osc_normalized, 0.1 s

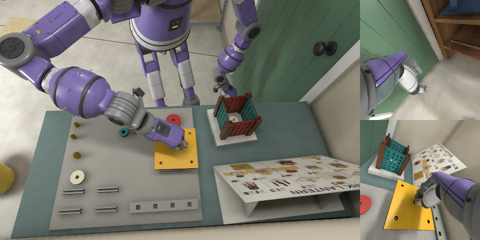R 464 -197 950, 9 10 -99, 65 75 14, 1, tips 15 39 124, 24 53 125, 6 58 126, -10 42 57. L 168 302 471, -5 -6 -100, -64 -77 8, 40, tips 15 -19 124, 21 -74 125, 4 -74 125, -12 -75 122. Base. Camera 682 -299 1572, -41 22 -89, 43 90 2

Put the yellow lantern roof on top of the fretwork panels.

[-0.032, 0.105, 0.091, -0.001, -0.002, 0.015, 1.00, 0.000, 0.000, 0.000, 0.000, 0.000, 0.000, 0.000, 0.000, 0.000, 0.000, 0.000, 0.000, 0.000, 0.000, 0.000, 0.000, 0.000, 0.000, 0.16, 0.000, 0.000, 0.000, 0.000, 0.000, 0.000, 0.000, 0.000, 0.000, 0.000, 0.000, 0.000, 0.000, 0.000, 0.000]
